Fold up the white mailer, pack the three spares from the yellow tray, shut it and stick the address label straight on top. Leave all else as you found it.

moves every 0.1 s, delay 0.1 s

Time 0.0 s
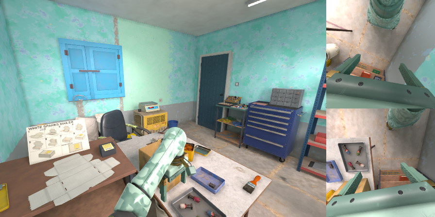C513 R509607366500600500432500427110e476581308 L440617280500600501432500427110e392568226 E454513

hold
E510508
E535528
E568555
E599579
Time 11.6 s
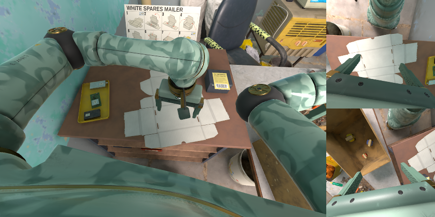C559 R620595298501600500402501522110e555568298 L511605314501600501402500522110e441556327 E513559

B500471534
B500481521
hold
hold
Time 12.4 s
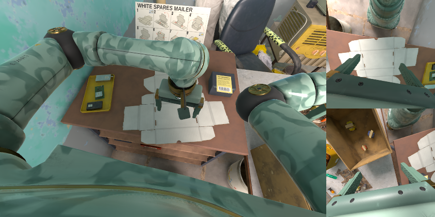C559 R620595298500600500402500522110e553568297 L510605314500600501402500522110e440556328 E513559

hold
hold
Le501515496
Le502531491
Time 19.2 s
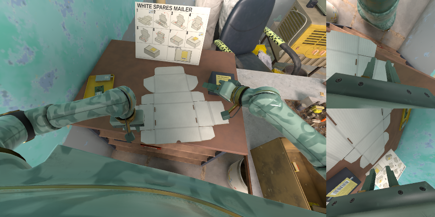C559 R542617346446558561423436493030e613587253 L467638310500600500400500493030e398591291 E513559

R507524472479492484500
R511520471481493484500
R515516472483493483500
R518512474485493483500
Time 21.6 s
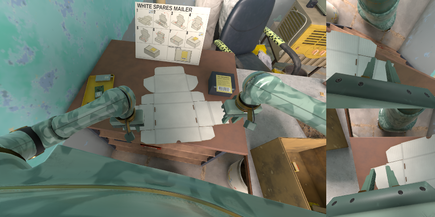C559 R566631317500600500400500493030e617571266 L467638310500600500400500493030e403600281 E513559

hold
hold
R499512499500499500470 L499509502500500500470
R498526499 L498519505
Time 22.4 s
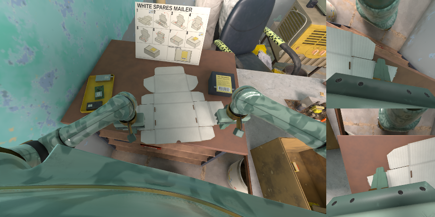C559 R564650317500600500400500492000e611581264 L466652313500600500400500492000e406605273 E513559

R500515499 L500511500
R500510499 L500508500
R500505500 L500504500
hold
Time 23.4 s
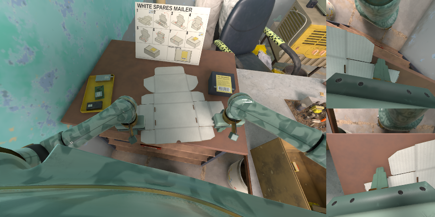C559 R565656318500600500400500492000e610583264 L466656314500600501400500493000e406606272 E513559

R495501499 L505502496
R490500499 L510500493
R485499499 L515500493
R486499499 L513499498
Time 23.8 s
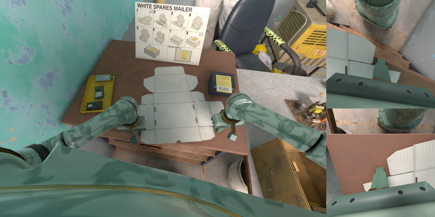C559 R562655317500600500400500492000e609584265 L468656312500600500400500493000e409607272 E513559

R492500500 L509499500
R495500499
R492498497500501502500 L502497501500501499500
R488496493500503502500 L498495504500503498500
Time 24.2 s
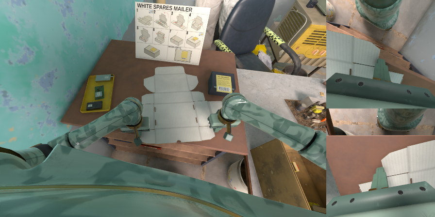C559 R560655317502600500400502492000e608584265 L470656312499600500400499493000e410607273 E513559

R479496485500508502500 L489496511500508498500
R470498478499513502500 L480498517500513498500
R465499475499514502500 L477499520500515498500
R464499476500514501500 L478499521500515498500
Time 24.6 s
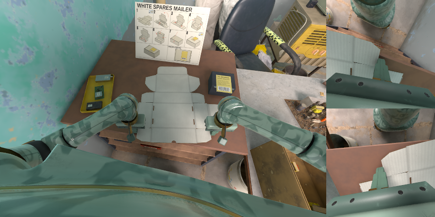C559 R552654310502600500400502507000e606586265 L462655317499600500400499507000e403603276 E513559

R468499479500512502500 L483499518500513498500
R475499485500509502500 L489498513500509498500
R484496492500505502500 L496495506500505498500
R490492497 L502492501
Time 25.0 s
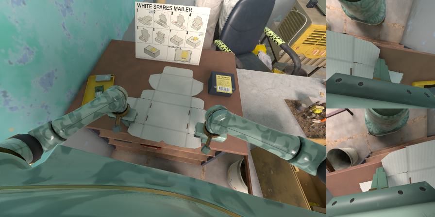C559 R542654302502600500403502522000e603589265 L455654324499600500403499523000e399599278 E513559

R491486501500501504500e500499501 L508486498500500497500
R489481502501500505500 L511481497499500495500
R485480503501500507500 L515481496498500493500e500499502
R483483504501500508500 L517484495498500492500
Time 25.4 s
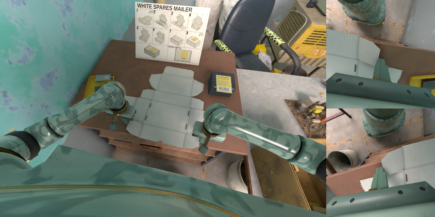C559 R540648303498600501403498523000e603588266 L456648325502600500403502523000e398598280 E513559

R486491503501500506500 L514491496
L508499497499501496500
hold
L502502500500500499500
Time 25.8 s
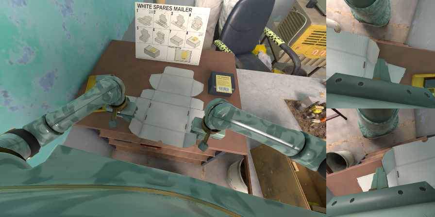C559 R536644303493600501403492523000e603588267 L460644323508600498403508524000e399598280 E513559

L500499500
hold
hold
hold
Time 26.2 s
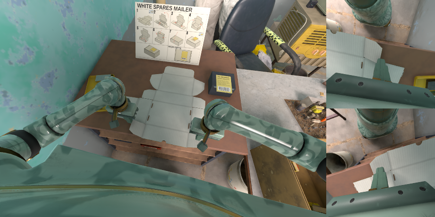C559 R535644303492600502403492523000e603588267 L460645323509600498403509524000e399598280 E513559

R519500500500498501500 L496500501500498499500
R535501501501497502500 L491501501500497498500
R530505499501498504500 L489505501499498497500
R517510498501499505500 L490511502499499496500
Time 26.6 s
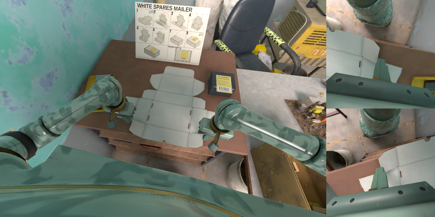C559 R545645304488599502403488520000e610585260 L457646324512599498403512521000e396597278 E513559

R508520499501500505500 L493520502499500495500
R503527500502500506500 L497526501499500494500
R497521501502500507500 L504520499498500492500
R491507502502500508500 L510507498498500491500e504506491
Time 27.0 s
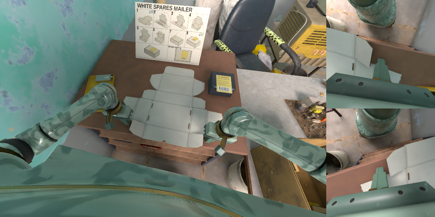C559 R547655304479598504404479520000e611588254 L456655324521598495404522520000e396599273 E513559

R487491503502500509500 L513491497499500491500e502503495
R485480503502500509500 L515481496498500492500
R480476504502501506500 L519476496499500494500
R474478505501500504500 L525477494499500496500
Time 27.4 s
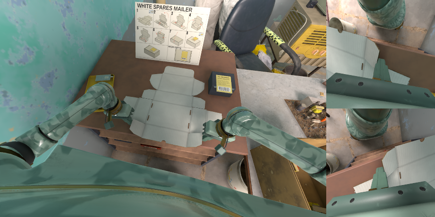C559 R540648305468595506407467519000e612588254 L463648323532594494408533520000e396599273 E513559

R468485507 L531485492
R464495508500500500500 L535495492
R464505508 L535505492500500501500e527515504
R467513507500500498500 L533513492501500502500
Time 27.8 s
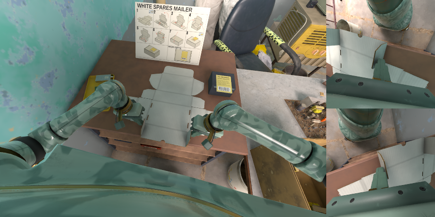C559 R526645308467594507408466519000e603591262 L477646320533594493408534519000e405603277 E513559

R470519505499500498500 L531518493501500502500
R473520505500500498500 L527519494
R483513503 L516513496500500501500
R494503501 L505503498
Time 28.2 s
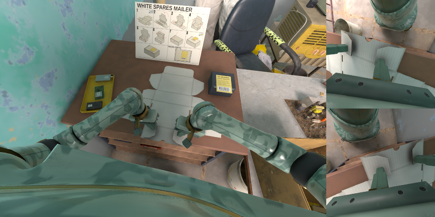C559 R515653310470595506407469519000e592596266 L488653317530595494407531520000e415608276 E513559

R500490500500500498500 L500489500501500502500
R502476500499500496500 L499477500501500503500
R504461502498500494500 L497462503501500506500
R508453508498500492500 L495454510502500509500e503484535
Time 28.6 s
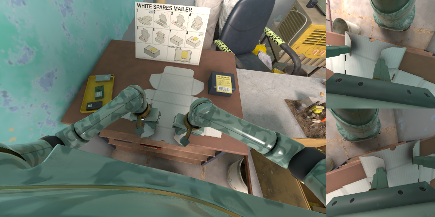C559 R516643310475597505405475519000e592592272 L488643318525597495405526520000e415606282 E513559

R521466523498500490500 L489467530502500510500e507482538
R535486537497500489500 L484487548502500510500e509482535
R543503542497500491500 L479503556501500509500e510487525
R544515539498500494500 L477515555501500507500
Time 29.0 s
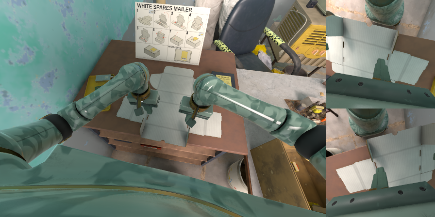C559 R528635324489599502403489520000e593582280 L481635335511599498403511520000e418599296 E513559

R546522536499500495500 L475521553502500505500
R546524534500500495500 L474524551502500504500
R546526534500500496500 L473526552502500504500
R544525534500500496500 L475525550502500504500
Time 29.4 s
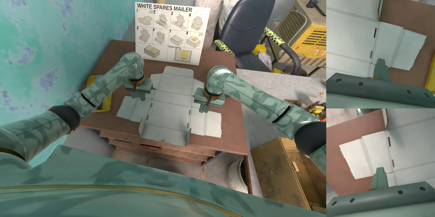C559 R548646340496600500402496520000e592582281 L470646358504600498402504520000e423596302 E513559

R536520527500500496500 L479520540502500503500
R527515520 L484515530502500503500
R514508510 L491507516
L498502505
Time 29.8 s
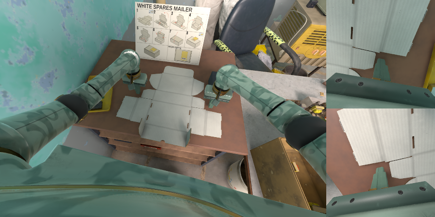C559 R559652349499600499402500520000e587581284 L463652371500600499402500520000e429592308 E513559

R501500500501500499500
L500500499
R499501500 L500501500
R496506501 L500507500501501500500
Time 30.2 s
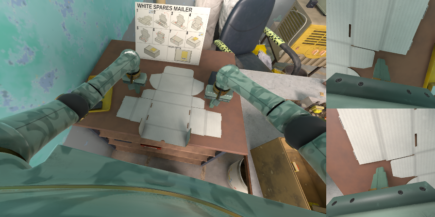C559 R559653349500600500402500520000e587581284 L463653371500600500402500520000e429592308 E513559

R492510502501501500500 L502511500
R487507503 L508509499
R484503503 L514503497
R490501502 L512501497
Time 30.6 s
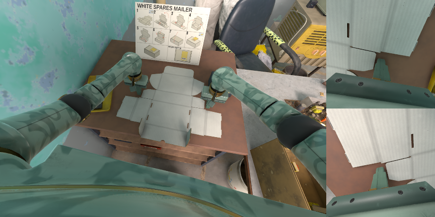C559 R555656351500600500402500521000e582582286 L466656371500600501402500521000e432592308 E513559

hold
hold
R496494499 L504495497
R494488498 L505489495
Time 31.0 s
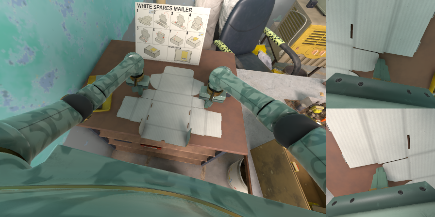C559 R554655350501600500402501521000e582582286 L466655371499600501402499521000e431593307 E513559

R490482499501500503500 L508482495499500497500
R487479500501500505500 L511479494499500494500
R483480501501500507500 L515480494499501493500
R481483502502500508500 L518484494498501492500
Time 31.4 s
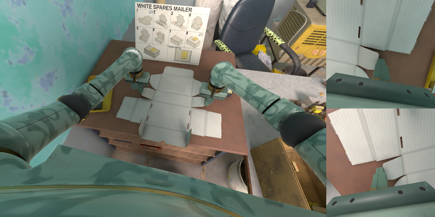C559 R551647351497600501402497521000e585580286 L469647369503600500402503521000e429593307 E513559

R485491502 L514492496
hold
hold
hold
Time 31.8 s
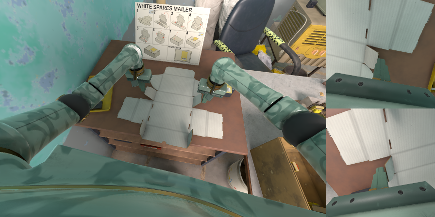C559 R548645351493600502403493521000e585580286 L472645368508600499403508521000e430592307 E513559

hold
hold
R517501496500499502500 L488501502499500498500
R531506494501499505500 L477506505499499495500
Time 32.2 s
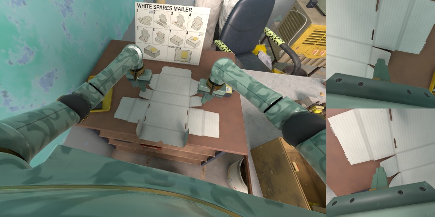C559 R550645350491600502403491521000e588580285 L470645369509600498403510521000e429592307 E513559

R525520494502500507500 L481520504499499493500
R511531497502500508500 L492531502498500492500
R498524500502500508500 L502524500498500492500
R491508502502500509500 L509507498499500491500
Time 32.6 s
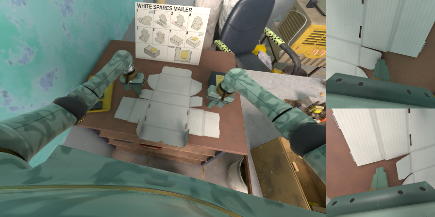C559 R556655349480598504404479520000e590585279 L466655370521598496404521520000e427594305 E513559

R488491502502500509500 L513491496499500491500
R485480503503500508500 L516481495498500492500
R480476505502500506500 L520476495498500494500
R475477506501500504500 L525477494499500496500
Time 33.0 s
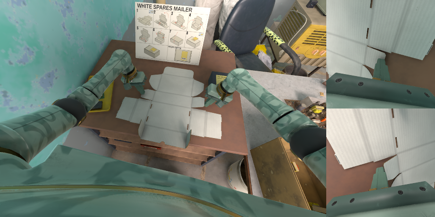C559 R549648351468595507407468519000e591585279 L473648368532594494408533520000e427594305 E513559

R469485507 L530485493
R465495507 L535494492
R464505507499500499500 L535504492500500501500
R467513507499500498500 L533513492
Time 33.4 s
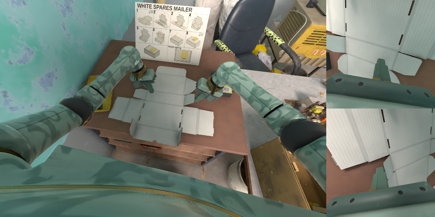C559 R535646354468594507408467519000e582584284 L487646365533594493408534520000e433595306 E513559

R469519506500500498500 L530519492501500502500
R473520505500500498500 L526519493501500502500
R484514502 L515513496
R494503501 L505503499
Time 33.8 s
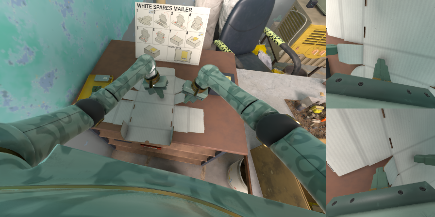C559 R524653356470595506407469519000e569584288 L498653363531595494407531520000e442595305 E513559

R500489500500501498500 L500489500501500502500
R501476499500500496500 L499475500501501504500
R501461497500498494500 L498461500502503506500
R498452492500495492500 L497453500504508507500
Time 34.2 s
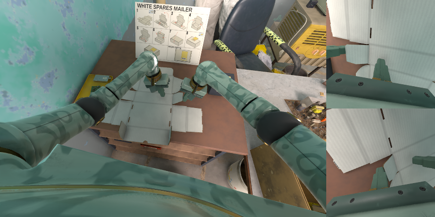C559 R524643355475597506405474518000e573581289 L498643363525597495406526522000e441594307 E513559

R492465475503485492500 L494466501506523507500
R485484458506475493500e523504491 L493484502507537505500
R483497449508470494500 L493495503507543504500
R482501447508468495500 L493498504508544503500
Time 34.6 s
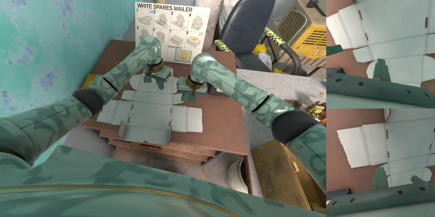C559 R519633340484598509402485486000e582582286 L495634364515599496426514565000e440589311 E513559

R481502448507468495500 L494500503507538503500
R481502450507469495500 L494500502505530502500
R485501461506476496500 L497500501503517501500
R491501474504484497500
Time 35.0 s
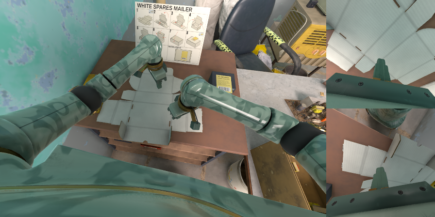C559 R512634320486598514417496445000e586585282 L493634365511599498461506592000e439588312 E513559

R495501486501491499500
hold
hold
hold
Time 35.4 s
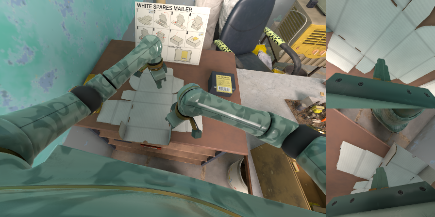C559 R511634316485598514421497439000e586586281 L493634365510599498462506592000e439588312 E513559

R499499502499502500500 L488501500500494500500
R498499505498504500500 L473503501499486501500
R496499509497507501500 L456506502498477501500e472507490
R495498513496510502500 L445508502497471501500e465508487
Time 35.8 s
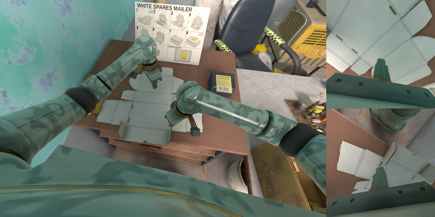C559 R510634319486598512418495444000e584585282 L482635366510600499444506582000e432590310 E513559

R493497517494513502500 L440508502497468501500e461505486
R493497521493516502500 L439508502497468502500
R495497525493517503500 L438508503497468502500
R498499526493516504500 L439510502498468502500
